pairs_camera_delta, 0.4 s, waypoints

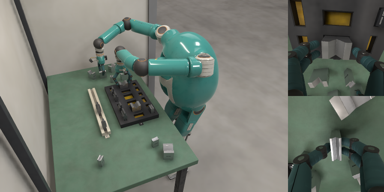R -313 -178 1644, 0 78 62, -39 -57 72, 14, tips 0 -16 145, 12 16 146, -12 16 146. L -146 -97 1510, 1 78 62, -93 24 -29, 67, tips 0 43 145, 12 -41 146, -12 -41 147. Base. Camera 926, -1 -78 -62

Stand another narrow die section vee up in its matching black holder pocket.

R: position x=+12 y=-27 z=-38 rotation rx=+0.0 ry=-2.7 rz=-2.2 grip=-14 thumb thumb_x=+0 thumb_y=+30 thumb_z=-18 index index_x=+0 index_y=-24 index_z=-11 middle middle_x=+0 middle_y=-25 middle_z=-12 | L: position x=+23 y=+15 z=-61 rotation rx=-0.2 ry=-8.7 rz=-6.9 grip=+3 thumb thumb_x=+0 thumb_y=+2 thumb_z=+0 index index_x=+0 index_y=-2 index_z=+0 middle middle_x=+0 middle_y=-2 middle_z=+0 | base forward=+0 left=+0 turn_left=+0.0
